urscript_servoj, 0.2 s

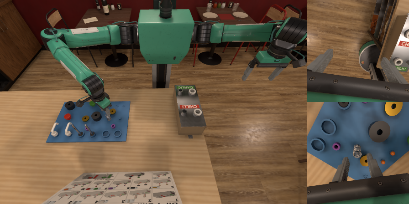R joints 111 61 -116 111 -83 80 -93, 533 -340 96, 0 0 -100, -64 -76 0, 40. L joints 118 67 -91 104 -72 111 -139, 501 400 317, 0 0 -100, 0 -100 0, 110. Torso joints 604. Base. Camera 987 -63 758, -62 -1 -79, -1 100 -1
servoj([1.9366, 1.0719, -2.0219, 1.9416, -1.4572, 1.3927, -1.6199]) # right
rq_move(163) # right
servoj([2.0641, 1.1642, -1.5855, 1.8198, -1.2607, 1.9413, -2.4276]) # left
rq_move(0) # left
set_torso([0.604])
set_base([0.000, 0.000, 0.0000])

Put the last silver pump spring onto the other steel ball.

servoj([1.9368, 1.0688, -2.0207, 1.9418, -1.4569, 1.3927, -1.6166]) # right
set_base([0.000, 0.000, -0.0002])
